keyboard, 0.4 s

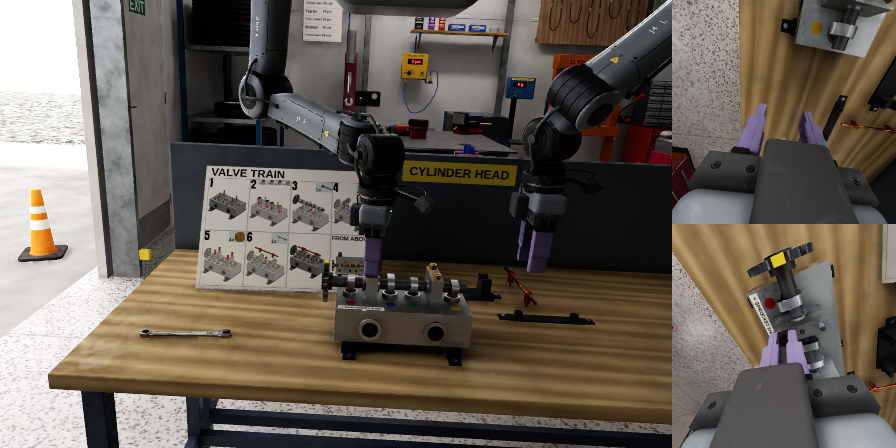R 83 339 881, 0 100 0, 20 0 98, 12. L 351 294 827, 0 100 0, 5 0 100, 46. Base. Camera 495, 1 28 96, 100 -4 0

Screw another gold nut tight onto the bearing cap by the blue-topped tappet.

R> z13
